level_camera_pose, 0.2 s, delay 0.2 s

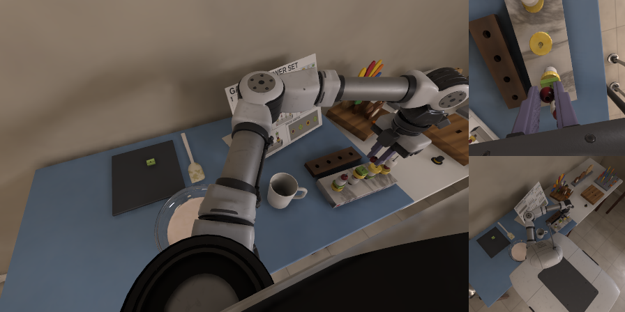R 412 444 339, -1 100 0, 34 0 -94, 18. Base. Head -22 52. Camera 606, 0 79 62, 100 0 0
R603611335499600500534500406018 B500500500 E500500

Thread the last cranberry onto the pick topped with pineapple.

R613611339500600500534500406016
